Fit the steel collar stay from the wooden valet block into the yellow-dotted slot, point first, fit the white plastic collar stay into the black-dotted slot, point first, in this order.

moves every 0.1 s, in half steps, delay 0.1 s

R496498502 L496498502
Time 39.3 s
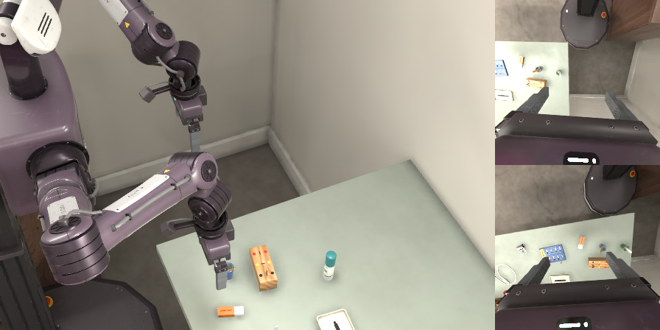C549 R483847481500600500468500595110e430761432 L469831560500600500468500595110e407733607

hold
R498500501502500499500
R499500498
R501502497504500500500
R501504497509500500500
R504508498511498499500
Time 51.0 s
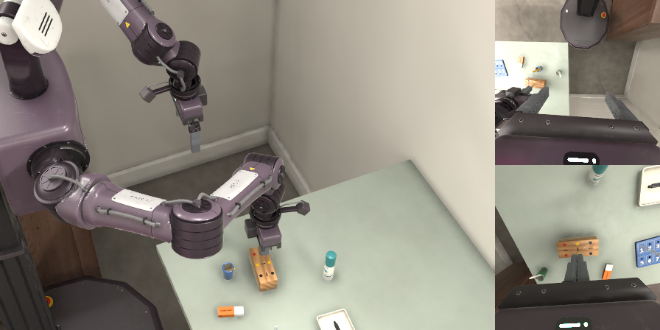C549 R513888516500600500524500403000e477786460 L469831560500600500468500595110e407733607

R496504500497498499500
R496506502
R498504501500500500500
hold
hold
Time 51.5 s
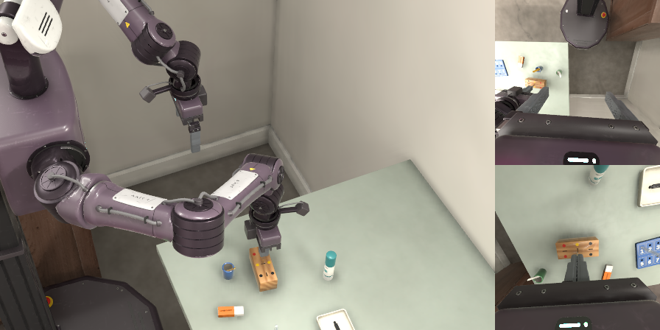C549 R513889516500600499524499403000e477786460 L469831560500600500468500595110e407733607

R496500502
hold
R496502502
R498504501
R498508501
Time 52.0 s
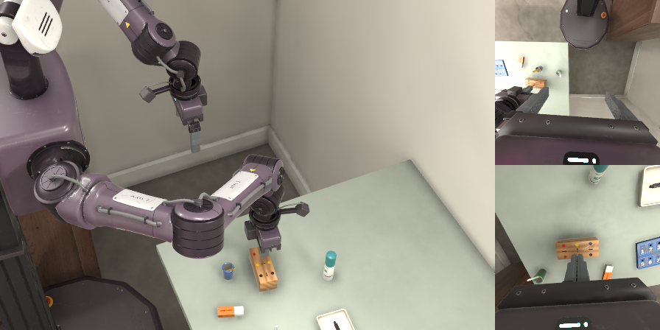C549 R513890516500600499524499403000e477787460 L469831560500600500468500595110e407733607

R496510502
R496510502
R498508501
R498508501
R497508499
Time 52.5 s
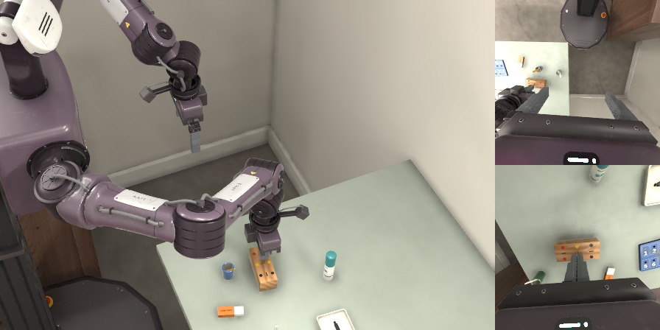C549 R513893516500600499524499403000e478788461 L469831560500600500468500595110e407733607

R497510499e503514501
R498510501e504516503
R498508501e504516503
R496508502e504514503
R496508502
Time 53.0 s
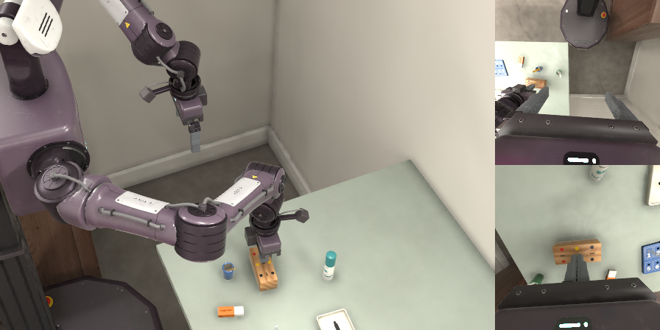C549 R513896516500600499524499403000e478792461 L469831560500600500468500595110e407733607

R496510500
R497510499
hold
hold
hold
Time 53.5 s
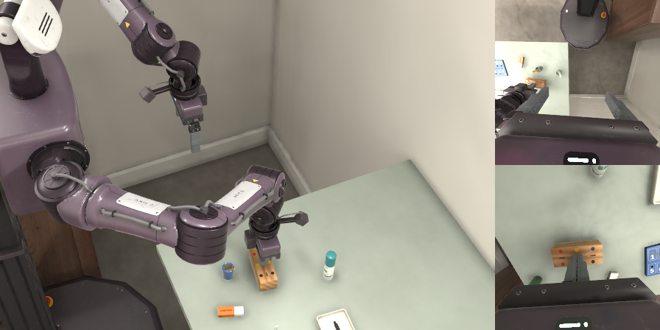C549 R513898516500600499524499403000e479793461 L469831560500600500468500595110e407733607

hold
hold
R498500501
hold
hold
R498500501500500500516
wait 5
